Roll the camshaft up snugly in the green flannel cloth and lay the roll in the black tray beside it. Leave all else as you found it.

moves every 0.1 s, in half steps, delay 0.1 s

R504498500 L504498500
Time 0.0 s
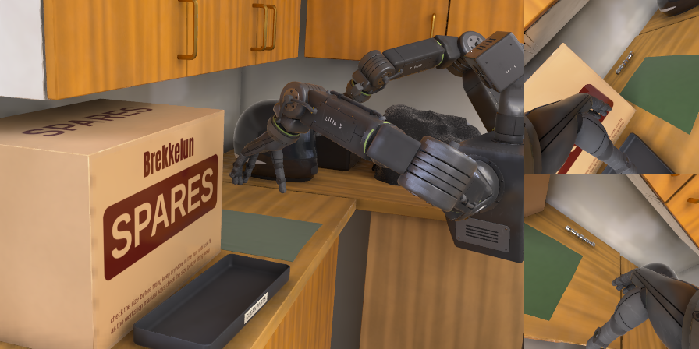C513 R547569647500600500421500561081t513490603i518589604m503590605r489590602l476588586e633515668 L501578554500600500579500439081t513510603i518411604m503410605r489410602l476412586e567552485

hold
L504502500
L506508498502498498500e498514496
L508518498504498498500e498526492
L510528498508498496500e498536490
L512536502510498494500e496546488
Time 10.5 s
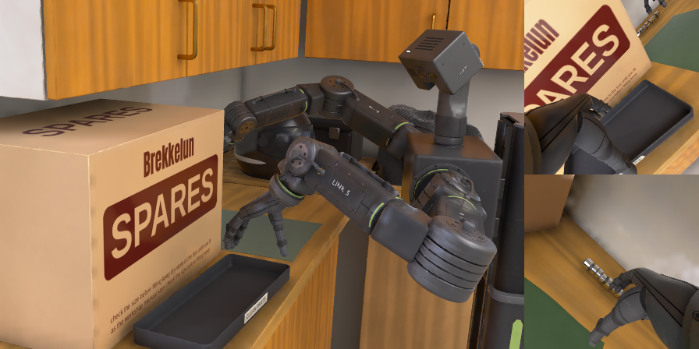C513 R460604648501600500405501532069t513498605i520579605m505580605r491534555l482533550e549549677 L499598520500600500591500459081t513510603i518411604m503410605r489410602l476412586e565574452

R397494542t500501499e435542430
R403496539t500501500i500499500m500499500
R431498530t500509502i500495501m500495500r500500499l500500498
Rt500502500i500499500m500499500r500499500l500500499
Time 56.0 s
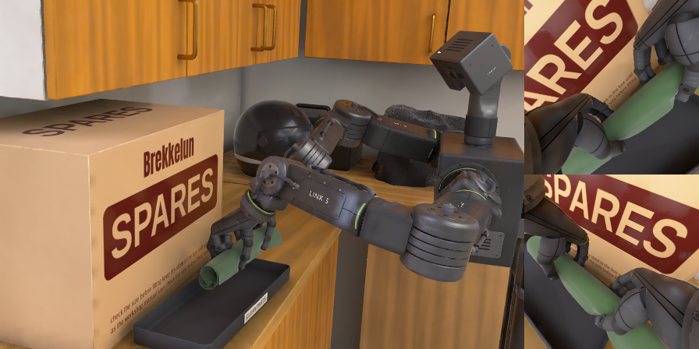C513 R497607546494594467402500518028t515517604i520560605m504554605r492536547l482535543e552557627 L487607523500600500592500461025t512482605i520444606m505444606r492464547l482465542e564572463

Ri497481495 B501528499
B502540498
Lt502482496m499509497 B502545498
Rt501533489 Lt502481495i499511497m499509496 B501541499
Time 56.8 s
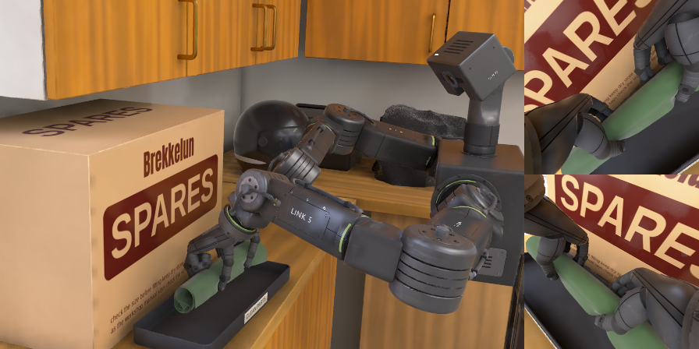C513 R489607524494594467402500518028t515517605i520559606m505555605r492536547l482535543e545557606 L479607501500600500592500460024t512481604i520444606m505444606r492464547l482465542e556571441

Rt500524493i499485496m500491496
Rt500525493
Rt500526493i498484496m500490496
Rt500528492
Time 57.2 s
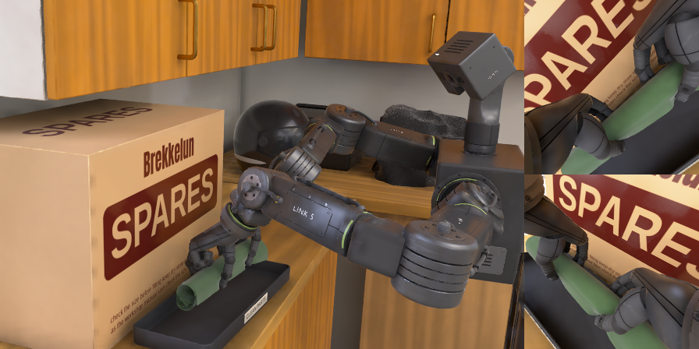C513 R489607525494594467402500518028t515516605i520559606m505555605r492536547l482535543e545557606 L480607501500600500592500460024t512481604i521444606m505444606r492464547l482465542e556572441

hold
hold
Rt500527492 Lt502481495
Lm500509496
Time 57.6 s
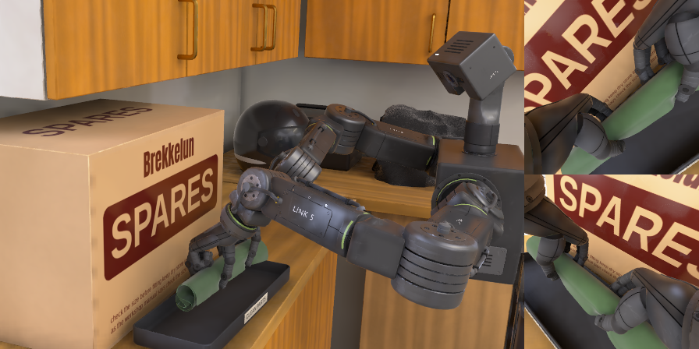C513 R489606525494594467402500518028t515517605i520559606m505555605r492536547l482535543e545557606 L480607502500600500592500460024t512481604i521444606m505444606r492464547l482465542e556572441

Rt500526493
hold
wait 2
R500520504498496500500i499485496e490536504 L502522504500498500500
R498546506e486564512 L500546506500496500500
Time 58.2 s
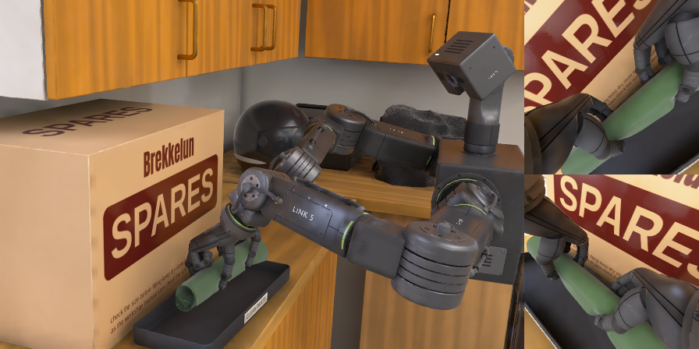C513 R489607525494594467402500518028t515516605i520559606m505555605r492536547l482535543e545557606 L480607501500600500592500460024t512481604i521444606m506444606r492464547l482465542e556572441

R498562508498496500500e482582509 L500562508m499510496
R500560506e488576508 L500560506t502480495
R502548504e492562502 L502548504
R504538502e494550496 L504536502
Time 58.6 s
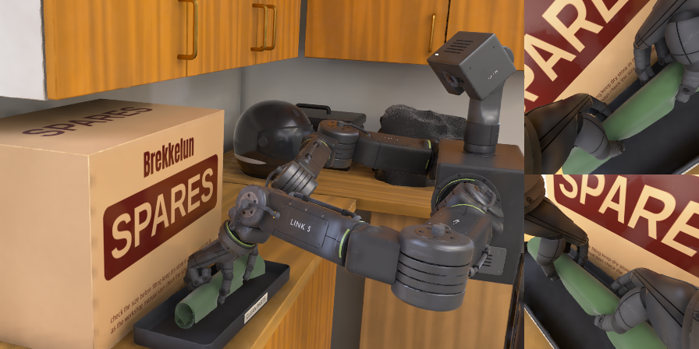C513 R488615526495594466401500516028t515516605i520559606m505555605r492536547l482535543e543568608 L479616502500600500593500462024t511481604i521444606m505444606r492464547l482465542e555573441

R504522502e498534500 L504520502t503480495
R504510502 L504508502
hold
Lt503481495
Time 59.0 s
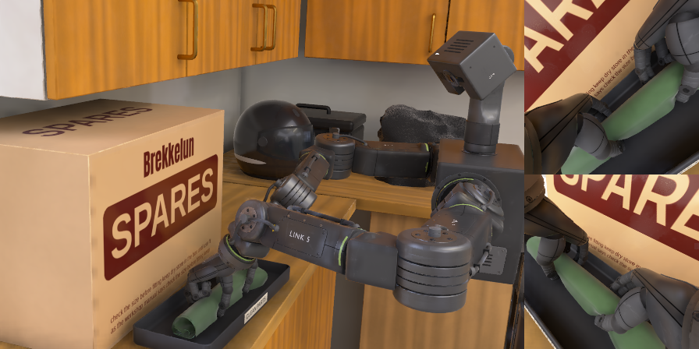C513 R489620526494594466401500516028t515516605i520559606m505555605r492536547l482535543e543574608 L479621502500600500593500462024t511481604i521444606m505444606r492464547l482465542e555573441

Lm500509496
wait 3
Lt502480495m499510496
hold
R504498500 L504498502
Rt499520495i499490497m500495497r500499501l500500501 Lt502486497i499506498m500505498r500500501l500500501
Rt498505499i500501499m500506500 L502498502t501499500i499495500m500494500r500500503l500501502
Rt497492499i500511499m500515500r500497506l500499504 Lt501511501i499485500m500485500r500502507l500501504
R502496502t498489499i500513499m500517500r500498507l501498506 L502496502t501514500i499484499m500484499r500501504l501502506
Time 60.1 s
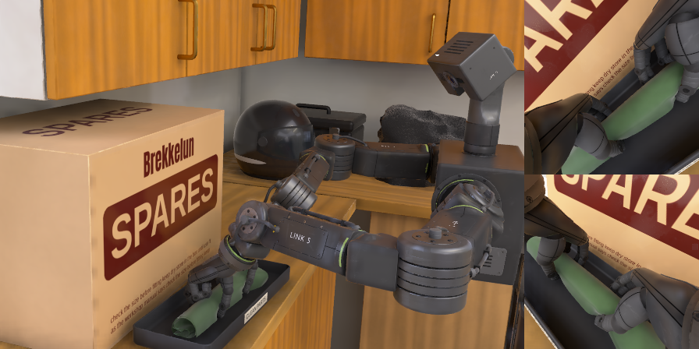C513 R489621526494594466401500516029t515516605i520560606m505556605r492536547l481535544e543574608 L479621502500600500593500462026t511481604i520443606m505442606r492465548l482466543e556574441

R502496504500500500500t498488499i500511499m500515500r500499506 Lt501514500i500487499
Rt499493500i500505500m500506500 Lt501508499i500495499r500500502
Rt500499500i500501500m500501500r500500502l500500501 Lt500502500i500499500m500499500
Lt500498500i500501500l500500501
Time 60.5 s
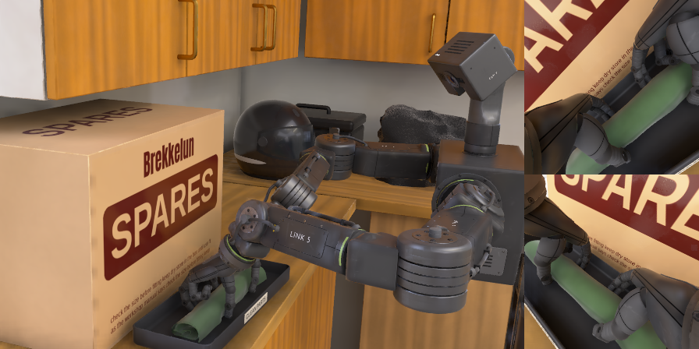C513 R489620526494594466401500516057t512505604i520574605m505574605r492534555l482533549e543574608 L479621502500600500593500462057t513496605i520426605m505427605r492466553l482468549e555574441

Ri500499500 Lr500500502
Rr500500501
R502496500 L502496502
hold
L502494502
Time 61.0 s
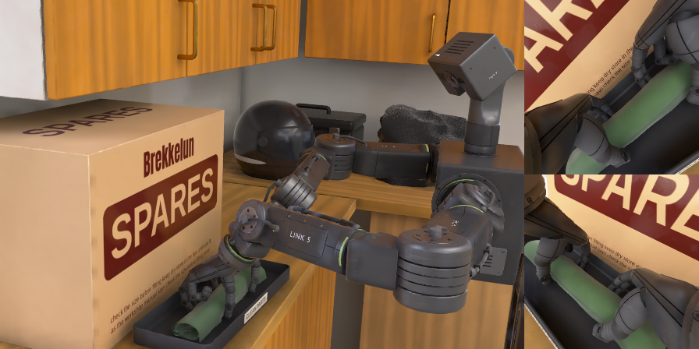C513 R489620526495594466401500516055t513506604i520573605m505573605r492534556l482533550e543574608 L479621502500600500593500462054t513494605i520427605m505427605r492466556l482468550e555574441

R502496502
hold
R502494502r500500499 L502494502
R504478502 L504478502
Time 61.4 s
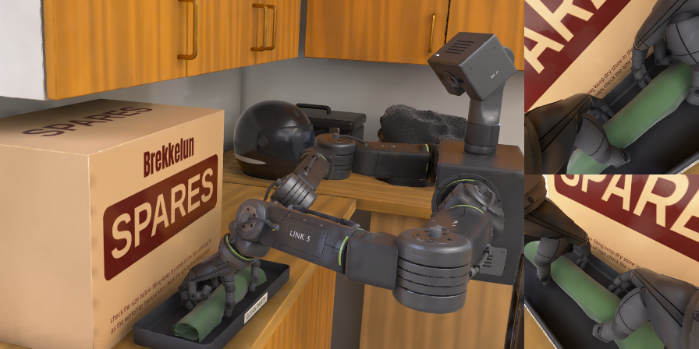C513 R489620526495594466401500516055t513506604i520573605m505573605r492534556l482533550e543574608 L479620502500600500593500462054t513494605i520427605m505427605r492466556l482468550e555574441

R504456502 L504456500
R510438500 L510438498
R518430495e504460496 L518428495
R538430487e508440494 L538430487
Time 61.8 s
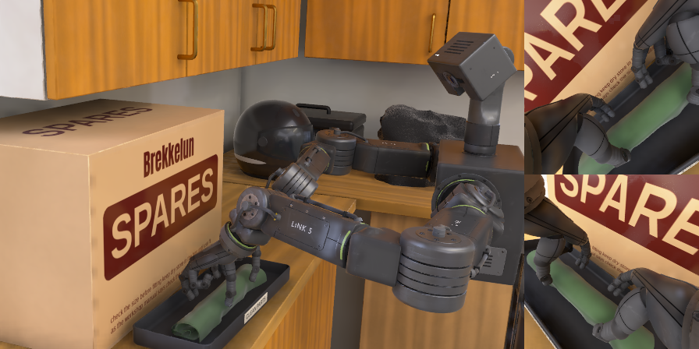C513 R490612525494594466401500516055t513506604i520573605m505573605r492534555l482533550e543570608 L480612502500600500593500462054t513494605i520427605m505427605r492466556l482468550e556573441

R559432476e512430488 L559432478
R579436469e515422481 L579436469
R587438467e519422479 L587438467
R569454476 L569454474
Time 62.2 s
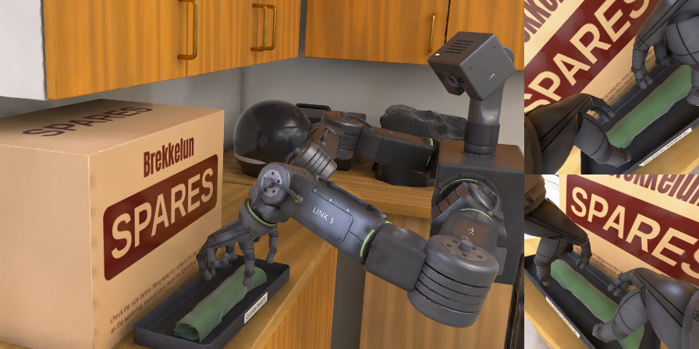C513 R498602522494594466401500516055t513506604i520573605m505573605r492534555l482533550e544561607 L489603498499600500593501462054t513494605i520427605m505427605r492466556l482468550e562576439

R542474487 L541474485
R518490495
hold
hold
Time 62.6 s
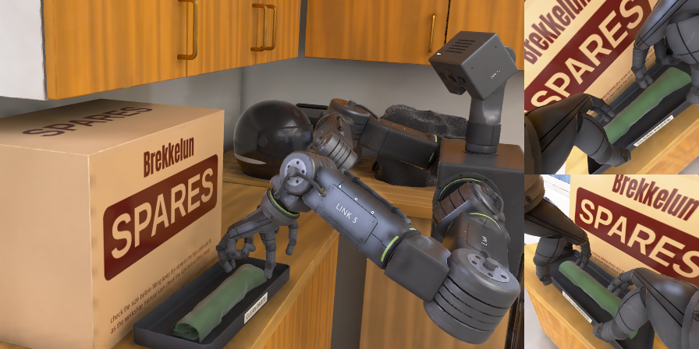C513 R505598519494594466401500516055t513506604i520573605m505573605r492534555l482533550e546554605 L495598496499600500593501462054t513494605i520427605m505427605r492466556l482468550e567580437

hold
hold
L504498502
R502498502 L504498506
L504496506
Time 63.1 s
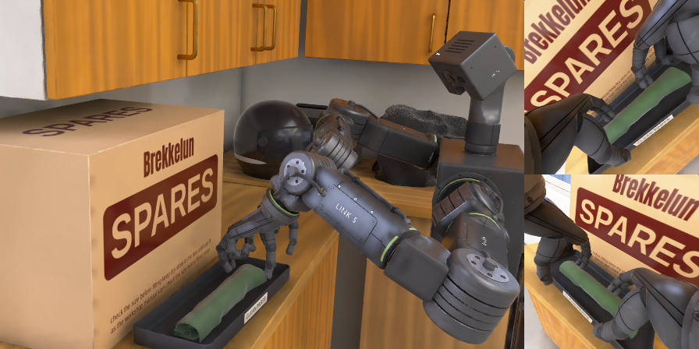C513 R505598519494594466401500516055t513506604i520573605m505573605r492534555l482533550e546554605 L495598496500600500593500462054t513494605i520427605m505427605r492466556l482468550e567580437

hold
R504498502
L502498502
hold
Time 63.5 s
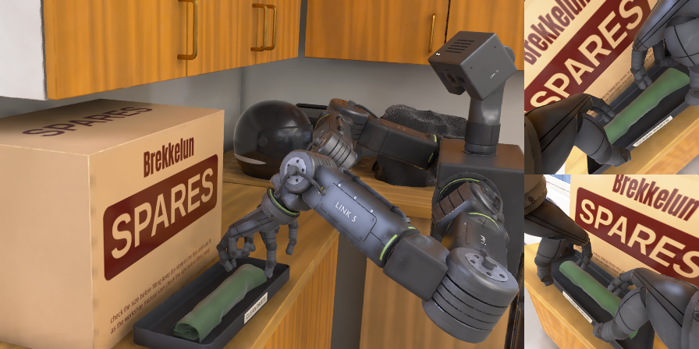C513 R505598519495594466401500516055t513506604i520573605m505573605r492534555l482533550e546554605 L496598496500600500593500462054t513494605i520427605m505427605r492466556l482468550e567580437

hold
hold
hold
hold
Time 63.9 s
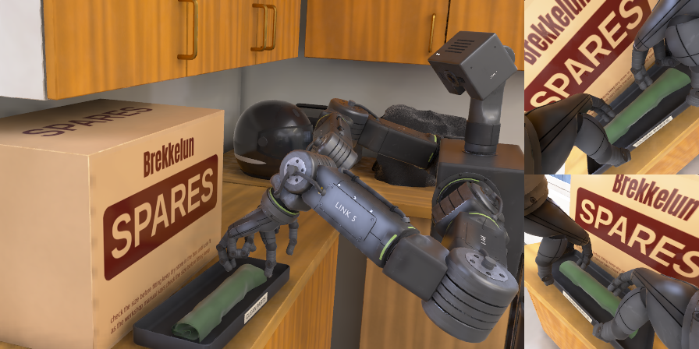C513 R505598519494594466401500516055t513506604i520573605m505573605r492534555l482533550e546554605 L496598496500600500593500462054t513494605i520427605m505427605r492466556l482468550e567580437

hold
hold
hold
hold
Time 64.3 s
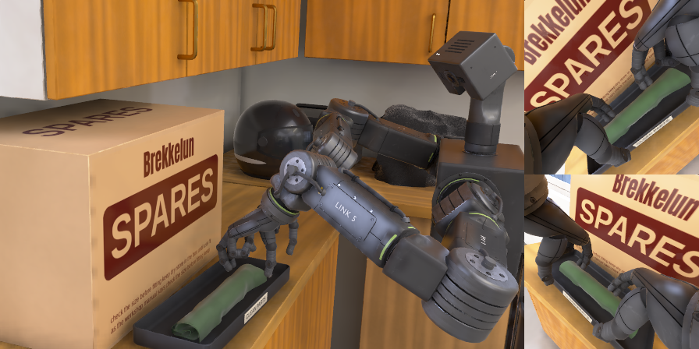C513 R505598519494594466401500516055t513506604i520573605m505573605r492534555l482533550e546554605 L496598496500600500593500462054t513494605i520427605m505427605r492466556l482468550e567580437

done
